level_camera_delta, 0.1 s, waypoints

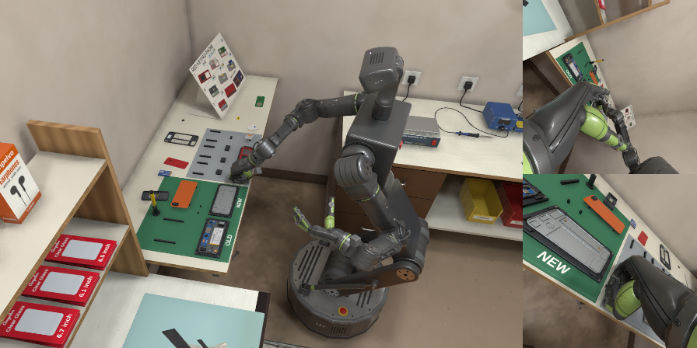R -67 1193 1158, 0 100 1, -99 0 12, 0, tips 18 35 106, 19 53 108, 7 44 65, -10 42 58, -21 41 52. L 186 926 807, -19 -28 94, 94 -32 10, 96, tips 15 12 123, 21 -106 124, 4 -106 125, -13 -107 122, -28 -104 102. Base. Camera 1193, 1 70 71, 100 -2 0

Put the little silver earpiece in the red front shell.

R499500505499484500501t500503498i500497499m500500501r500499502l500500501 L500500500499499500500t500500500i500500500m500500500 B500500500
